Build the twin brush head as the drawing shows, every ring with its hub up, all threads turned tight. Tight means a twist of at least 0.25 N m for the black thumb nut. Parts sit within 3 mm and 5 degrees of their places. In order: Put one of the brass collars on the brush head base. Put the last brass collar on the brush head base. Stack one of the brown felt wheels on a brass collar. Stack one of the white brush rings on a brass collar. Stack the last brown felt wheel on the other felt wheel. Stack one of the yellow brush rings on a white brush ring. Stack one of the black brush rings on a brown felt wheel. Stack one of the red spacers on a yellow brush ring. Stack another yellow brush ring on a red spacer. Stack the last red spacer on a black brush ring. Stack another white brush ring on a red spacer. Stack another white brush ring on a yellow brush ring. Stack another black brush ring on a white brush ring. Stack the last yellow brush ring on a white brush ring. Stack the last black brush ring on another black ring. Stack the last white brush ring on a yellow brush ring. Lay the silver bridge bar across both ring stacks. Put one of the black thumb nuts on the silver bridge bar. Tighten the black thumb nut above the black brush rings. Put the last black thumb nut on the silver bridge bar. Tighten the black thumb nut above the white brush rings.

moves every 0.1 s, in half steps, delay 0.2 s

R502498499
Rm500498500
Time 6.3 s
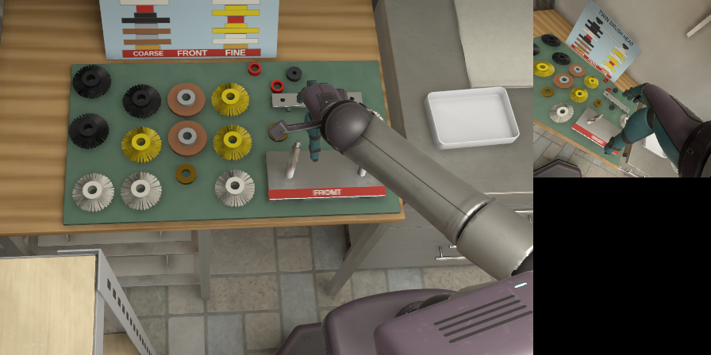C567 R543766389500600500487500599096t515488623i521606624m504606625r487607622l472604602e599682296

Ri498500500m500481499r500489501l500498501
Ri496500500m500456485r500458494l502476507
R504500499i495500500m502446462r502437467l506446496
Rm502460457r503451448l507440468
Ri498500500m502484470l505463455
Rl501490466
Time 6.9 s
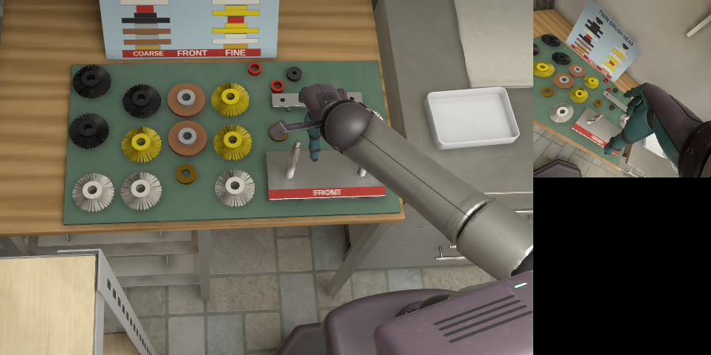C567 R543766389500600500487500599076t515488623i517605624m505552598r489549601l476561605e599682296

Rm500499494l500500486
Rm500500496r500500498l500502495
Rm500500497r500501496l500501497
Re497490503
R502500499r500500498e496480506
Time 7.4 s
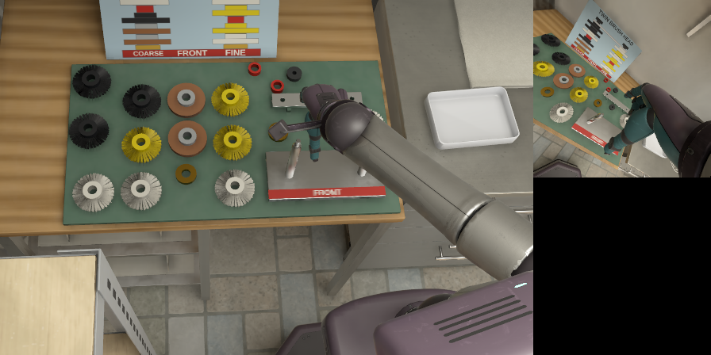C567 R543766389500600500487500599072t515488623i515606624m506544575r490540569l479539561e599682296

Rr500500499e491470511
R501502497e490462514
Re487456517
Re485452518
Re486452520
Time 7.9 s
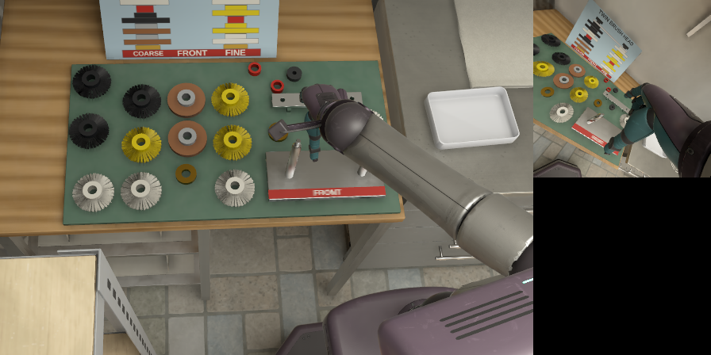C567 R543766389500600500487500599072t515488623i515606624m506544574r490540566l478539560e598678297

Re486456520
R504498499e487462517
Re489470512
hold
hold
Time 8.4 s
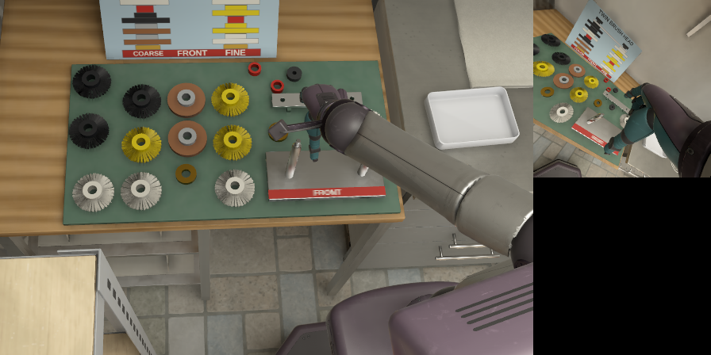C567 R543766389500600500487500599072t515488623i515606624m506544574r490540566l478539560e595669301

hold
hold
B502505500
B506516500
B511530500
B516543500
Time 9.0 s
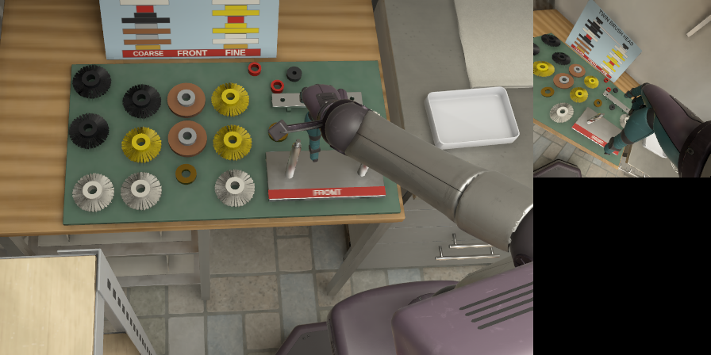C567 R543766389500600500487500599072t515488623i515606624m506544574r490540566l478539560e594666302

B520551500
B521555500
B520553500
B517547500
B514537501
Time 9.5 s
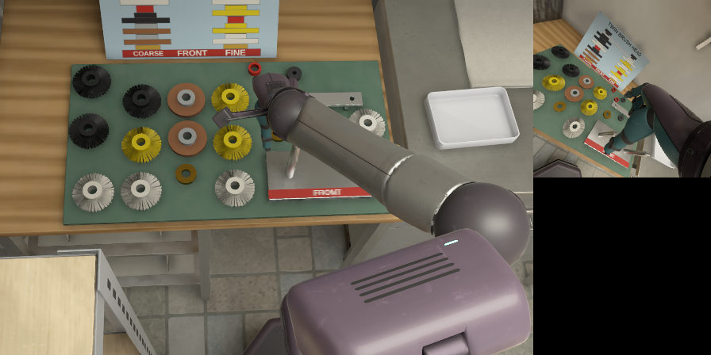C567 R519766395500600500487500599072t515488623i515606624m506544574r490540566l478539560e570666308

B509524501
B504510500
hold
hold
hold
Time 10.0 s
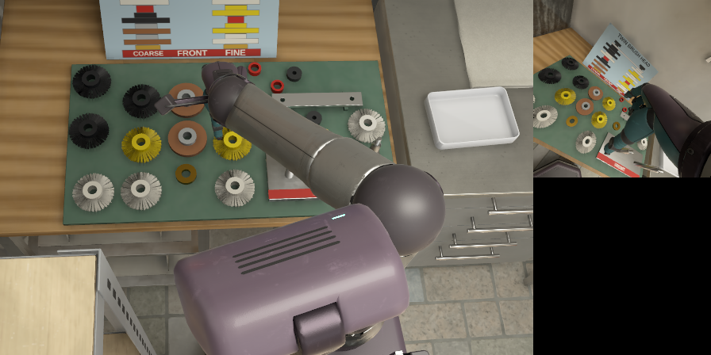C567 R500766399500600500487500599072t515488623i515606624m506544574r490540566l478539560e553666312

hold
hold
hold
hold
R513510506499502504500t500505501i500495501
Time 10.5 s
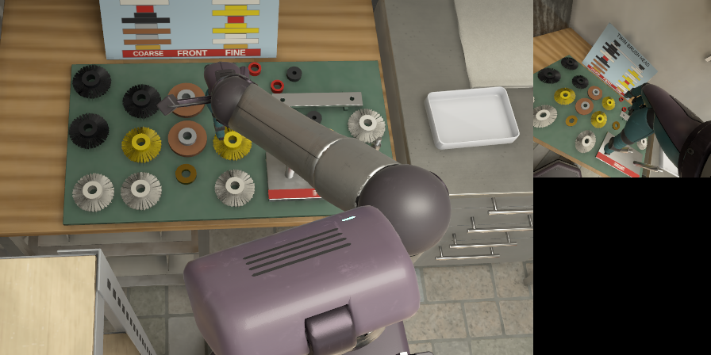C567 R501766399500600500487500599072t515488623i515606624m506544574r490540566l478539560e553666312

R522526514499504509500t500512501i500489501
R540550529498508513500t500514501i500487501
R554568539498512520500t500513500i500486500
R568586549498514524500t500512500i500488500
R576598554499516528500t500509500i500490500m500500499r500500499l501500499
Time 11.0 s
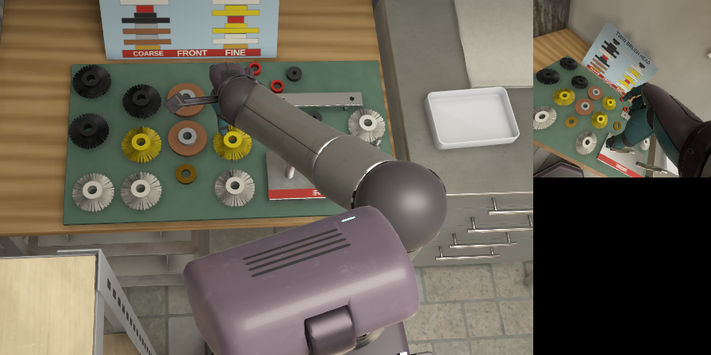C567 R504770401496600500489500599055t515499624i515594625m506544574r490540566l478539560e551667314

R582604558500518530500t500504500i500497500m501500500r499500500l501500500
R584606558500518530500t500510500i500490500m500500499r500500499l500500499
R582608558502518529500t499500500i500501500m500500501r500500501l500500501
R578610555502516529500t500498500l501500500
R575614552504516528500t500496500l501500500
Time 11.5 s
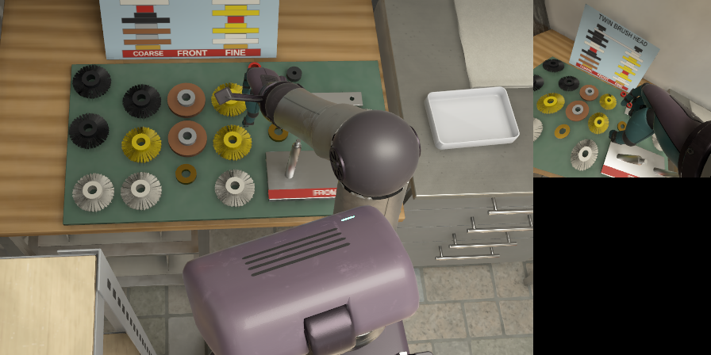C567 R519792414475597500502501600031t515515624i515578625m506544574r490540566l479539559e548673339

R571618547504516528500e528588643
R566622543504514524500m500500499r500500499
R557622537503512522500
R547616530503510516500
R535606522502508512500
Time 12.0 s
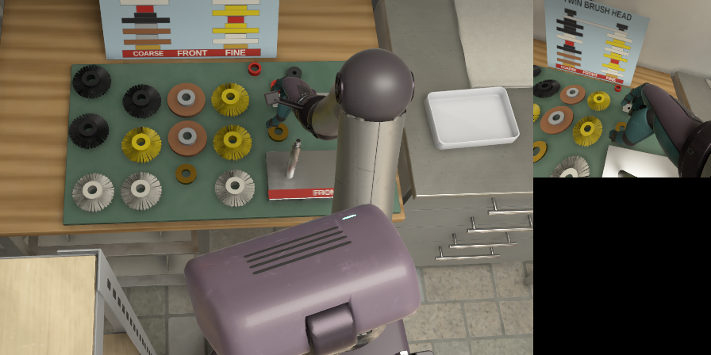C567 R533817425457590505512500599038t515511624i515582625m506544574r490540566l479539560e554691369

R521582512503506508500
R510556505
R503530501
R501516497
hold
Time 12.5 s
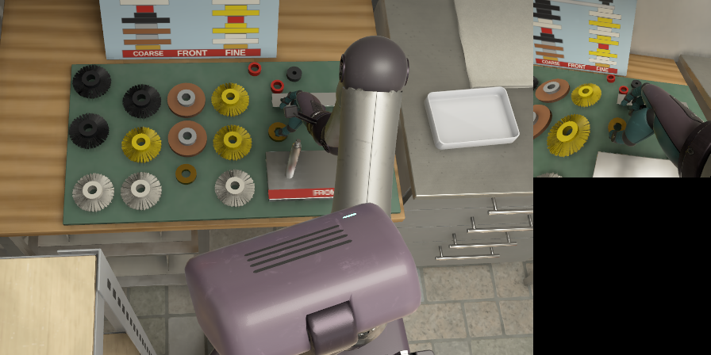C567 R539835429451587508517500599038t515511624i515582625m506544574r490540566l479539559e558706381

hold
hold
R500498500
hold
hold
R501512497
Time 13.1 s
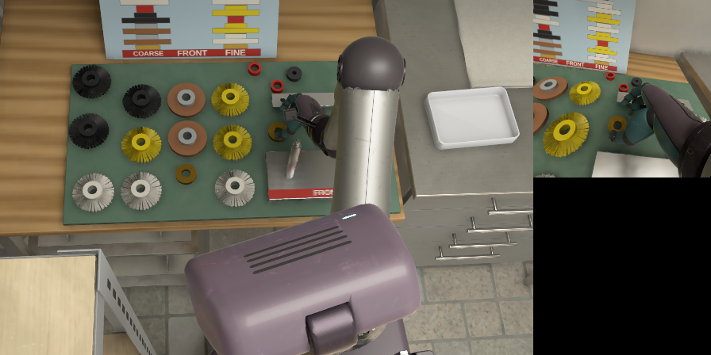C567 R539837429451587509517500599038t515511624i515582625m506544574r490540566l479539559e558708382

R501528497
R499544498
R499548498
R499546498
R501540496e489540518
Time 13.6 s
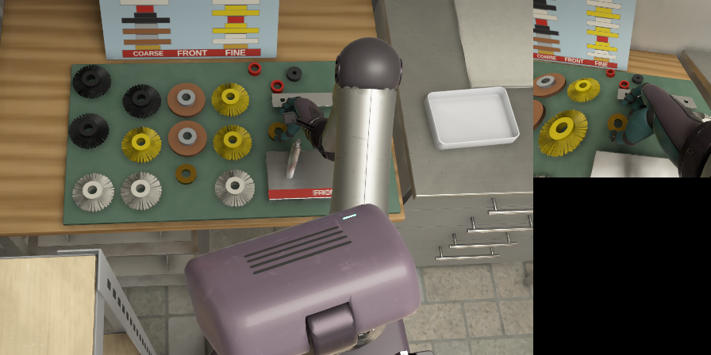C567 R539842429451587508517500599038t515511624i515582625m506544574r490540566l479539559e558712384

R501526497
hold
hold
Rt498501500i499501500
hold
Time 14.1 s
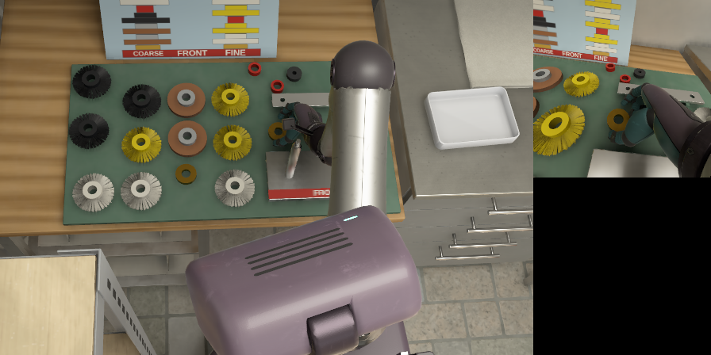C567 R539848429450586508517500599038t516510624i516582625m506544574r490540566l479539559e557718387

hold
R499506496t497502500
R499502496t498507500i499494500
Rt498512500i499488500
R499502496t499512500
Rt499500500i500495500
Rt500503499i501498499r500500499l500500499
Rt500508499i501493499m500500497r500500497l500500498
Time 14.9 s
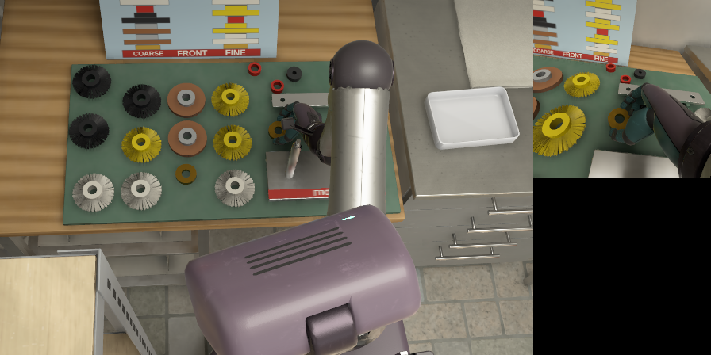C567 R539847430451586509517500599030t516514625i515575625m506544574r490540566l479539559e557718387

R501500496t500512498i501490498l500500497
R501486497t500516498i501487498m500500497r500500497
R501466497t500515498i501487498m500500497r500500497l501501497
R501432497i501486497m500500497r500500497
R502404495t501514498m500500497r500500497l500501498
R502380493500502500500m500500497r500500497l500500498
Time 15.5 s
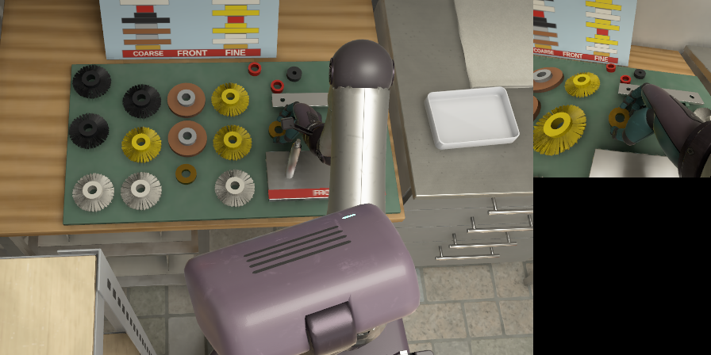C567 R539846429451587508517500599026t515518624i515573625m506544570r490540562l479539556e557716387

R502366489
R502360482500504500500m500500497r500501498l500501498
R504358475500504500500e507386387
R507362464500508500500
R510368450500512500500m500501498r499501499l500501499
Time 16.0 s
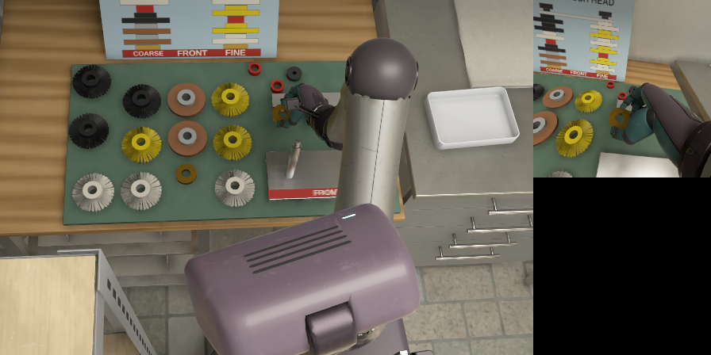C567 R539822428451587509519500598026t515518624i515573625m506544565r490540558l479540553e559694372

R514388423500518500500
R518412400500522500500
R519446390498526501500r500502499
R518472394498524501500
R512498420498520501500
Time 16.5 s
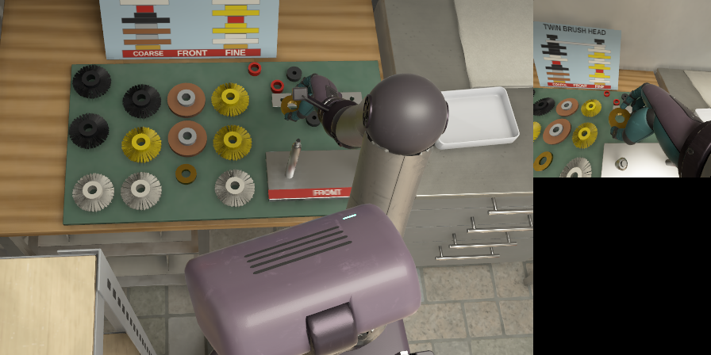C567 R541796416452587515529499596026t515518624i515573625m506545563r490542557l478542551e558674343

R509512448
R506516475500506500500
hold
hold
R501500497
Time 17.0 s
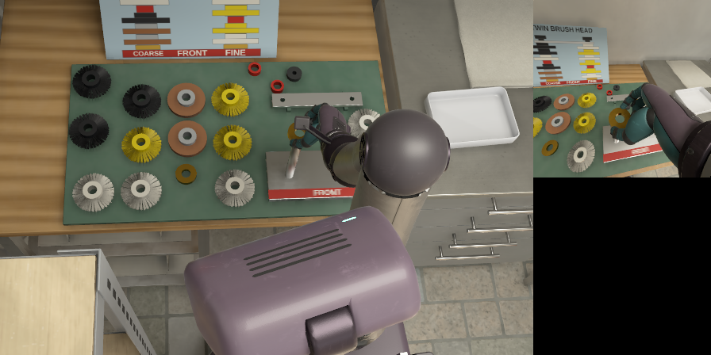C567 R543794401454587520541500591026t515518624i515573625m506545562r490543556l478542551e555669331

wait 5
R503498497
hold
hold
hold
R503512497
R502528495
R502546495
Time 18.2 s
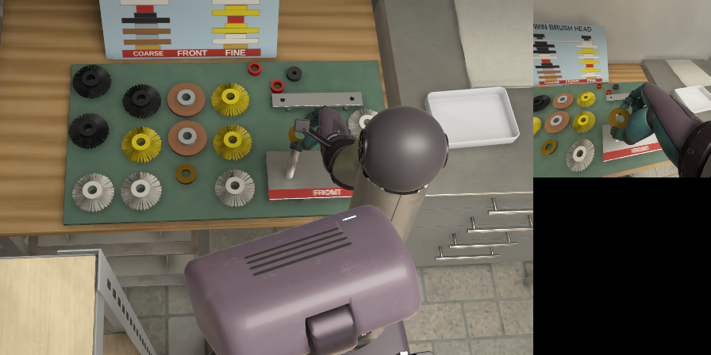C567 R544795400455587520541500591026t515518624i515573625m506545562r490543556l478542551e555670332

R501556497
R501562497
R501568497
R501582497
R501600497e481598634
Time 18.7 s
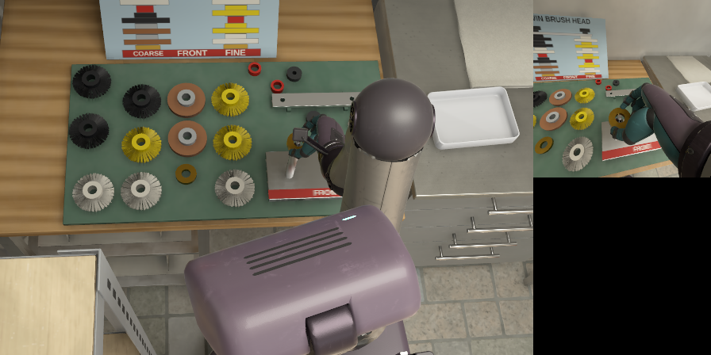C567 R544804400454587520541500591026t515518624i515573625m506545562r490543556l478542551e554675346

R501618497e480624643
R501626497e482642637
R503620497e489640616
R503606497e492628587
R503580497
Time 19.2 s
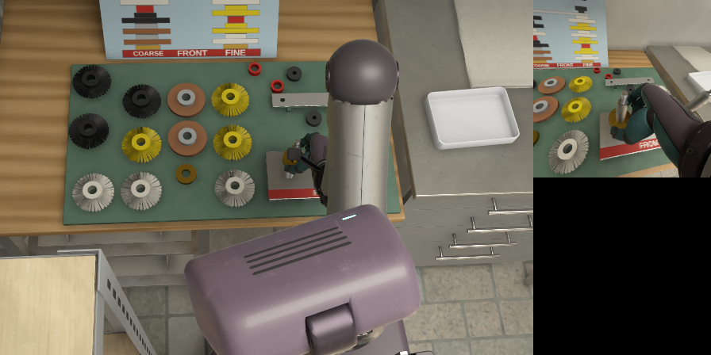C567 R544826400454587520541500591026t515518624i515573625m506545562r490543556l478542551e550696373

R501554497
R501528497
R501514497t501511498i502490498
Rt500504500i500496500
R501500497t500499500i500501500
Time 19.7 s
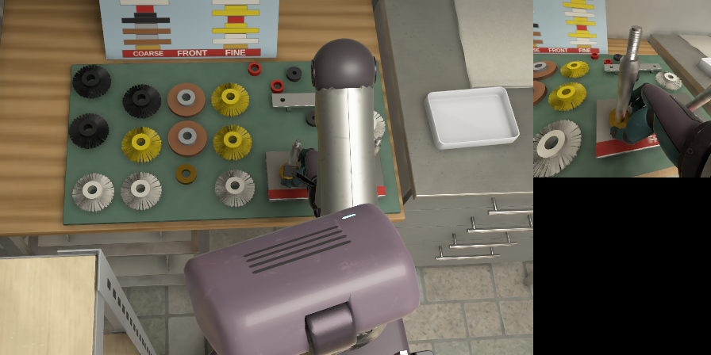C567 R544842400454587520541500591026t515518624i515572625m506545562r490543556l478542551e550716386

R501496497t500497500i500503500
Rt500495500i500505500
Rt500493500i500508500m500499505r500498504l501498502
Rt500496500m500499506r500499503l500499503
Rm500500507r500498506l501498505
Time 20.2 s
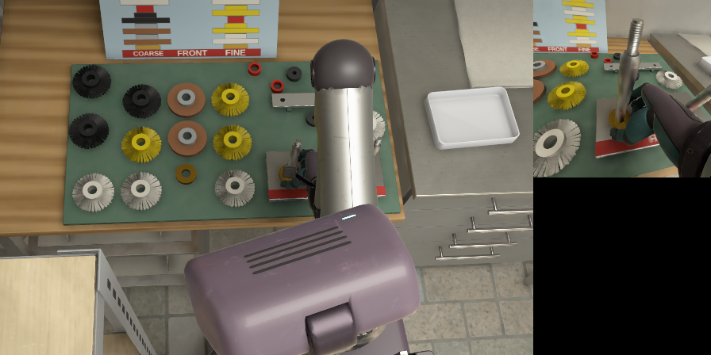C567 R544843400455587520541500591033t515513624i515577625m506545563r490543556l478542551e549716386

Rm500500506r500500504l500499503
R502490499m500500505r500500504
R502476499r500500502l500500502
R502450499m500500502r500500502
R501422497r500500502
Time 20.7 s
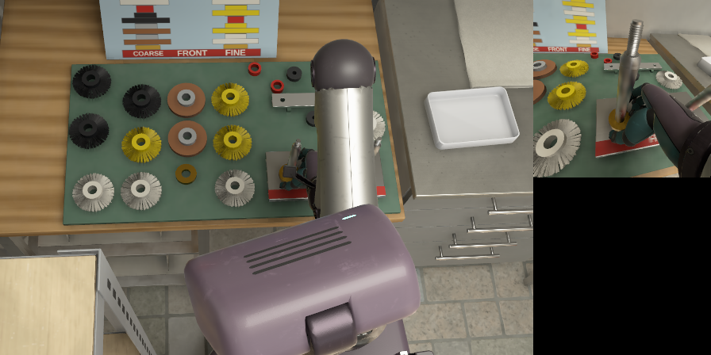C567 R544842400455587520541500591038t515510624i515583625m506544573r490541563l478540556e550715386

R501396497l500500502
R501376497r500499501
R501366497r500499501
R501360497
R501358497
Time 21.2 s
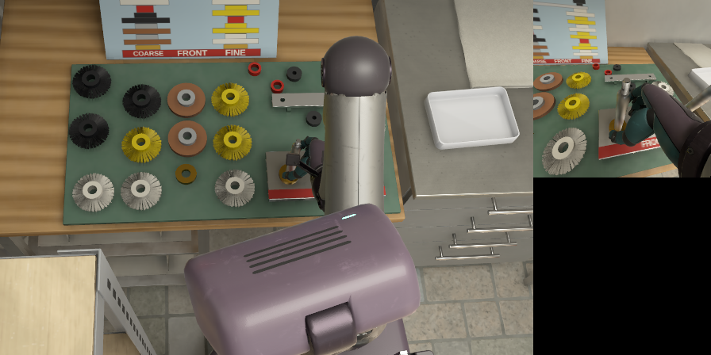C567 R544826400455587521541500591038t515510624i515583625m506544574r490541565l478540559e551697374

R499358498
R485372499500492500500
R458400500500480500500
R433448502500468500500
R413506505500458500500
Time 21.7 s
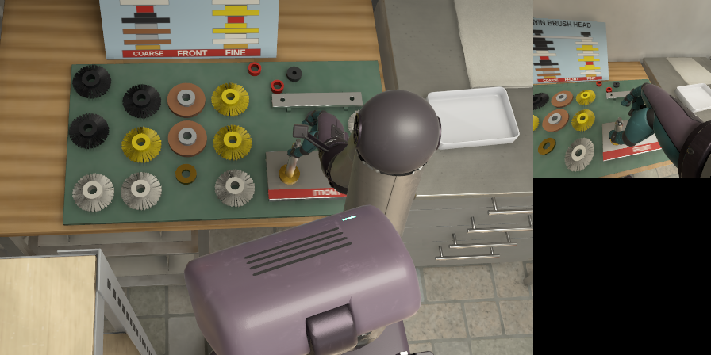C567 R543796400454587520540500592038t515510624i515583625m506544574r490540566l478540559e555671335

R403552506500454500500
R400584505500454500500e469548636
R401596502501454502500e459562645
R403600502501456502500
R403600502501456502500
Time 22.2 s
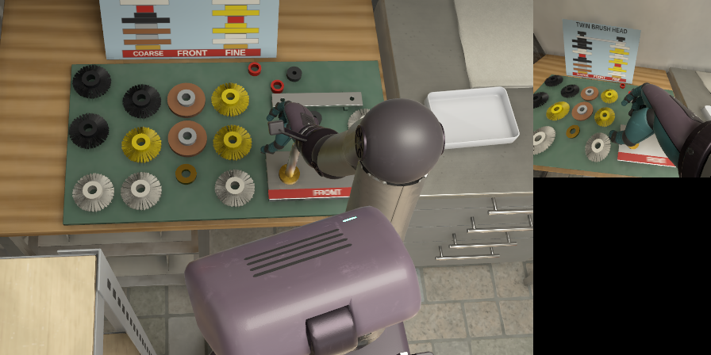C567 R525797400451587506513500599038t515510624i515583625m506544574r490540566l478540559e554672338

R403600502501456502500
R403602502501454502500
R405600501500456500500
R407596500500458500500
R418586501500462500500
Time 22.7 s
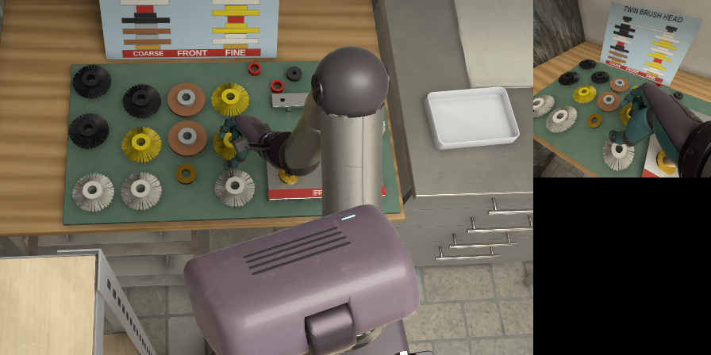C567 R504819401451587490480500598038t515510624i515583625m506544574r490540566l478540559e545689366

R432570500501470502500
R453548499503478501500
R472530499503486501500
R487514498
R496506499
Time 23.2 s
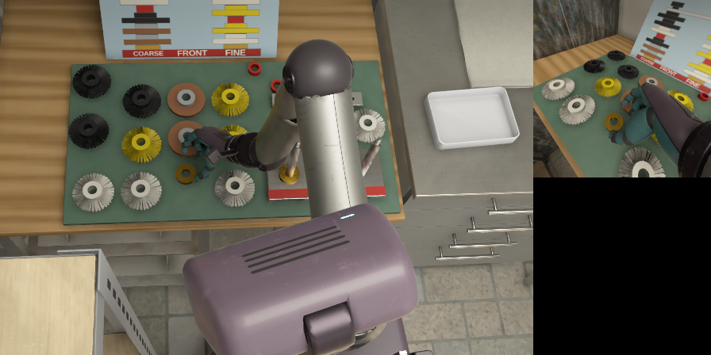C567 R487837401456587477454500589038t515510624i515583625m506544574r490540566l478540559e537708380

hold
R502498499500500500500
R502498499e493500498
hold
hold
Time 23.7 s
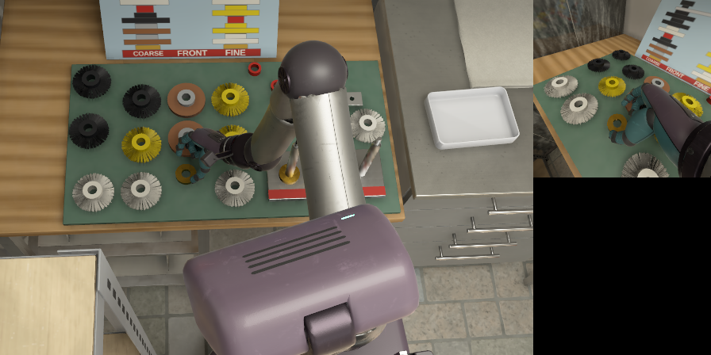C567 R485838401456587476452500588038t515510624i515583625m506544574r490540566l478540559e537709381

hold
R501510497
R501522496
R501536496
R501542496
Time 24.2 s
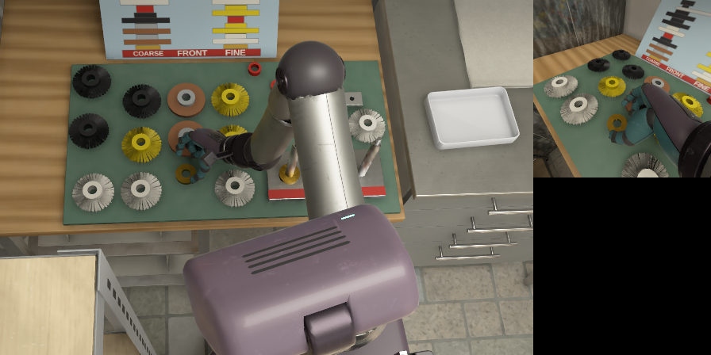C567 R485839401456587476452500588038t515510624i515583625m506544574r490540566l478540559e536709380

R501540496
R501532496
R501518497
hold
hold
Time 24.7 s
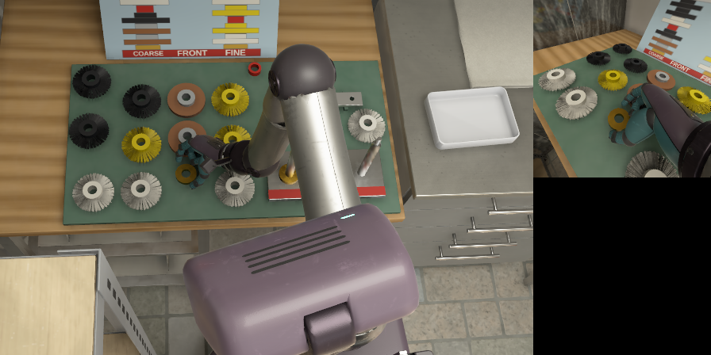C567 R485847401456587476452500588038t515510624i515583625m506544574r490540566l478540559e534717384

Rt499501500
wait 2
Rt499512500i500488500
hold
Ri500488500
Rt499498500i500494500
Rt499502499i501496499
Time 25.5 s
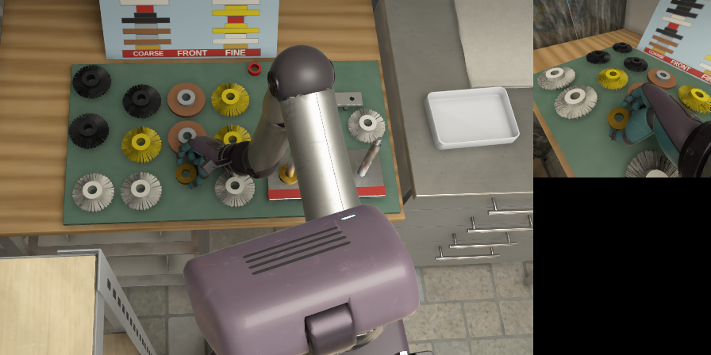C567 R485847401456587476452500588029t516516625i515576626m506544574r490540566l478540559e534718384

Rt499508498i501491498m500500498r500500498l501500498
R502504495t500515497i502487497m500500497r500500497
Rt500515498m500500497r500500497l501501497
R503494497t500515498i501486497m500500497r500500497
R503480497m500500497r500500497l500500498
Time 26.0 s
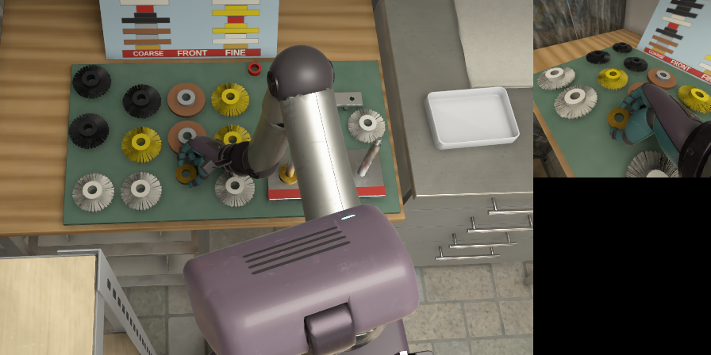C567 R485848401456587476452500588027t516517624i516573625m506544572r490540564l479540557e533718384

R504454499m500500497r500500497l500500498
R504424499
R508398499500502500500m500500497r500501497l500501498
R514380497500504500500e538394438
R523370498500506500500m500500497r500501497l500501498e546388425
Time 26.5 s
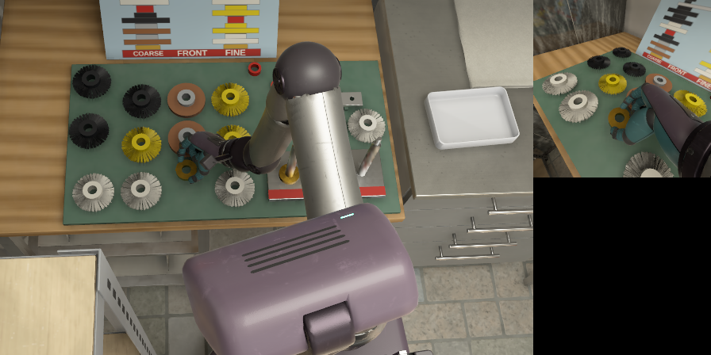C567 R485840401456587476452500588026t515517624i515573625m506544568r490540560l479540554e535712382

R531366498500508500500e555390413
R544370498498512501500t502515498m500501498r500501498l500501498e560396405
R558376497498518501500e563406396
R575390497500524500500e561416394
R594406497500530500500m500500499r499501500e554430394
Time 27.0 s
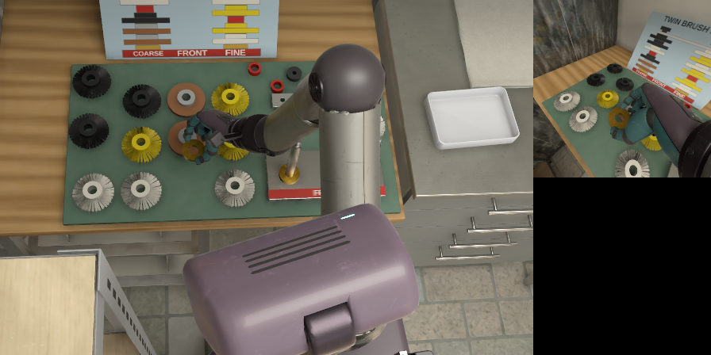C567 R491813401455587479458500591026t515518624i515573625m506544564r490542556l478542551e545689366

R611428497500536500500
R626452497498542501500
R632472497500544500500
R636484495500546500500
R637488497500546500500
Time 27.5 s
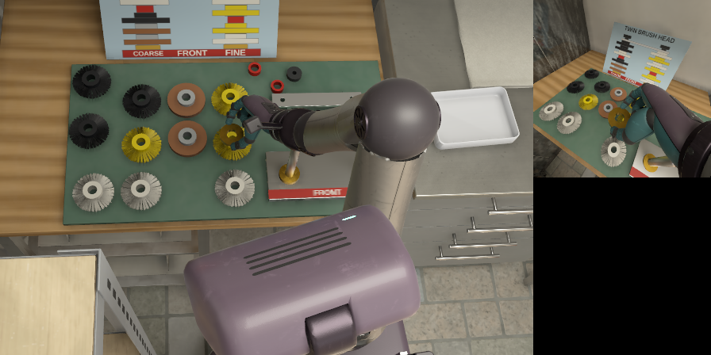C567 R512796401451587491482500598027t516518624i515573625m506545563r490543556l478542551e556674344

R638488496500546500500
R637488497500546500500
R636488495500546500500
R636488495500546500500
R636490495500546500500
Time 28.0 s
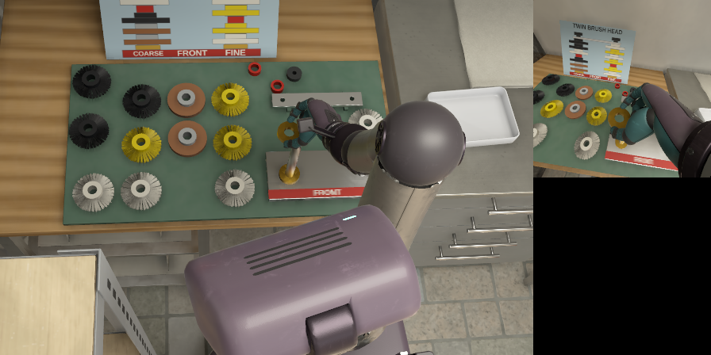C567 R541793401450586508516500599027t516518624i515573625m506545563r490543556l478542551e560670334

R637490497499546498500
R635494498499546498500
R628498498499544498500
R613504497500538500500
R590510496500530500500
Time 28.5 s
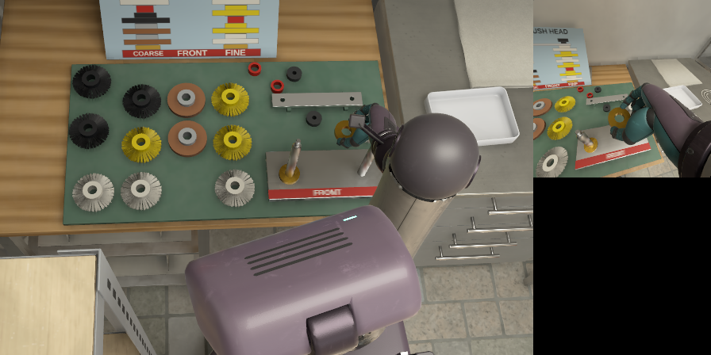C567 R570792401456586524548500588027t516518624i515573625m506545563r490543556l478542551e564669330

R561516498500522500500
R535516498
R516510499
hold
hold
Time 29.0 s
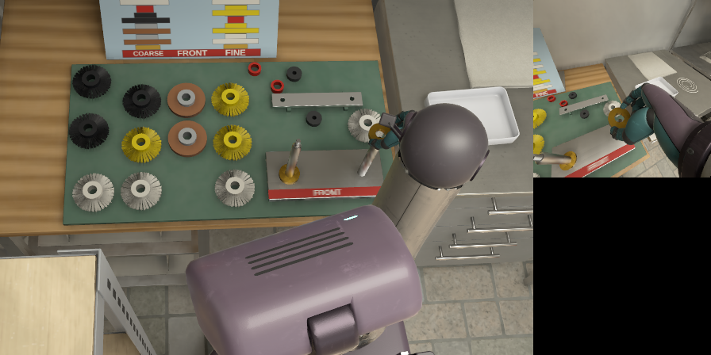C567 R586794401461586531563501578027t516518624i515573625m506545563r490543556l478542551e567671334

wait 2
R502498499500502500500
R502506499
R503520501
R503538501
R503550501
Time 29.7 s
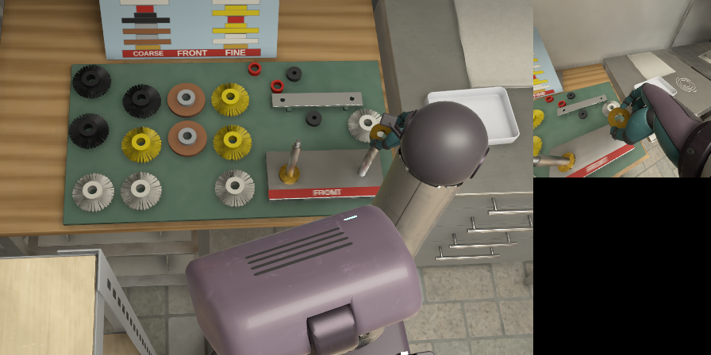C567 R586795401461586532564500577027t516518624i515573625m506545563r490543556l478542551e568671335

R502558499
R502564499
R501574497
R499590498
R499608498e531602620
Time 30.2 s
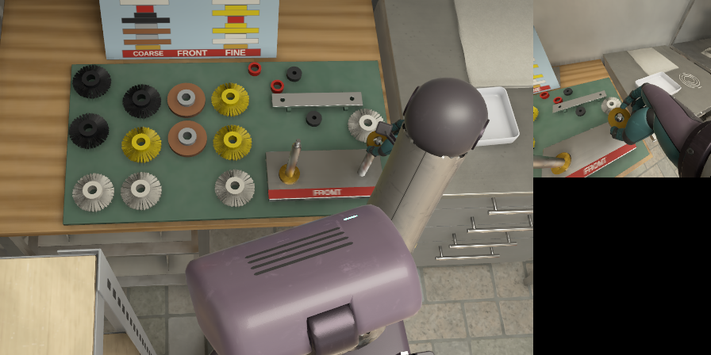C567 R586805402461586532564501577027t516518624i515573625m506545563r490543556l478542551e572678348

R501624497
R501626497
R501616496
R501594496
R501566496
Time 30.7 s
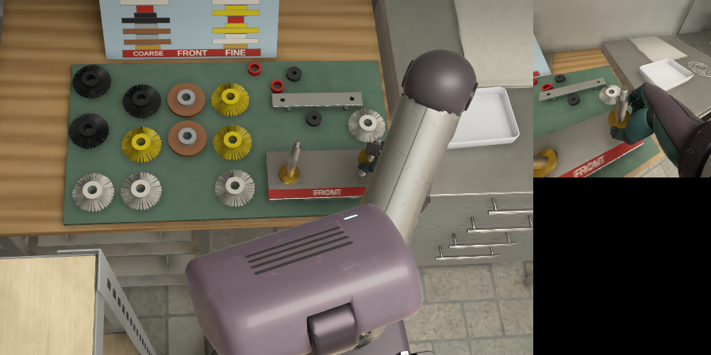C567 R586828402461586531564501577027t516517624i515573625m506545563r490543556l478542551e580699372

R499542498
R499522498
Rt501507499i501493499
Rt500501500i500499500
Rt500498500i500502500
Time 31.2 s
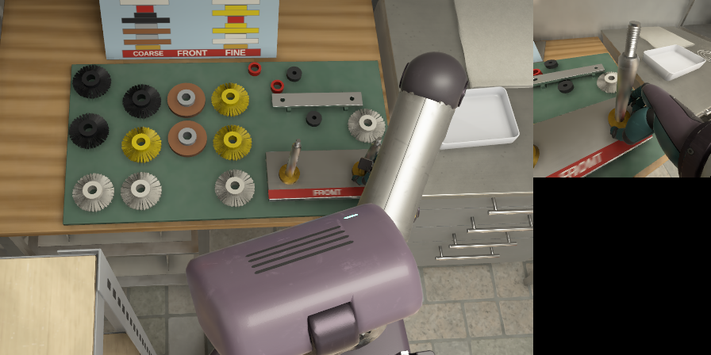C567 R586843402461586532564501577027t516518624i514573625m506545563r490543556l478542551e584715381

Rt500496500i500504500
R499496498t500493500i500508500m500499503r500499502l500499501
Rt500495500m500499506r501497503l501497503
Rm500500506r500498506l501498506
Ri501502500m500500506r500499504l501498505
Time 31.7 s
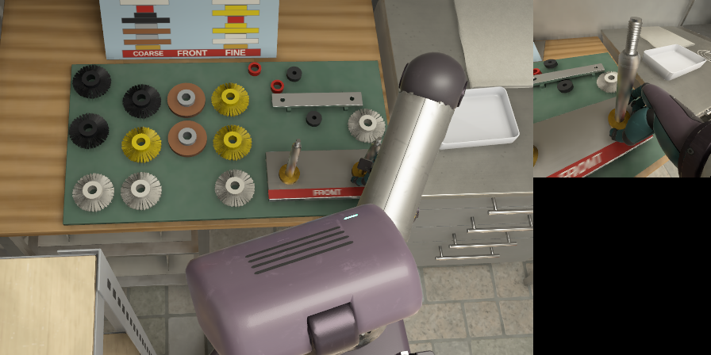C567 R587843402461586532564500577034t515513624i514578625m506544563r490542556l478542551e584715381

R501498497m500500506r500500503l500500502
R501484497t500501500r500500502l500500502
R501466497r500500502
R499438498r500500502
R499414498r500500502l500500502
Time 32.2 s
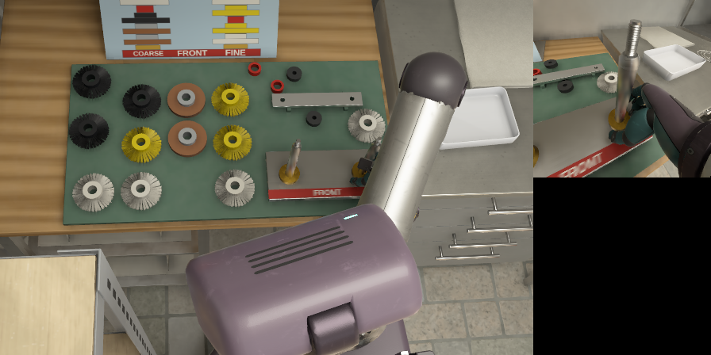C567 R587842402461587532564501577038t515510624i515583625m506544573r490540563l478539557e584714381

R499390498r500500502
R499374498e456372399
R499366498
R499362496l501500500
R497362499
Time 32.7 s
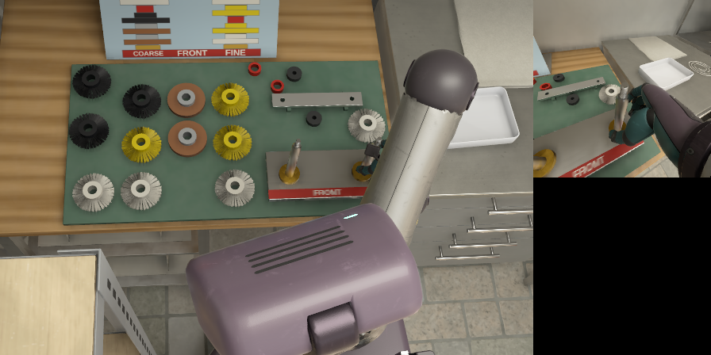C567 R587824402461586532564500577038t515511624i515583625m506544574r490540566l478539559e579695368

R491366499500496500500i500499500
R462388507500490500500t500505500i500495500
R426414513500482500500t500503500i500497500
R395450522500476500500t500505500i500495500
R378478526500472500500t499500500i499500500
